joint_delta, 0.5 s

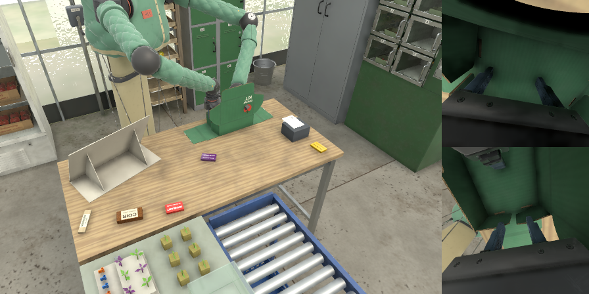R joints 85 33 -126 111 68 -57 28, 607 -114 85, 1 -1 -100, 85 -52 1, 46. L joints 71 25 -112 92 -111 62 -135, 688 28 15, 0 0 -100, -52 -86 0, 90. Torso joints 900. Base. Camera 1423 -1439 1135, -39 67 -63, 87 50 0

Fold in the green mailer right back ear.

R493502499495497508501502 L535522511552515534524495 T499 B500500500
